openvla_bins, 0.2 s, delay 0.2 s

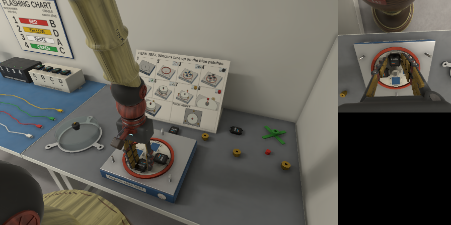R -90 162 669, 3 79 62, -93 -21 31, 47. Base. Camera 1393, -3 -79 -61

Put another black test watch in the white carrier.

130 108 121 128 128 128 105 128 128 128
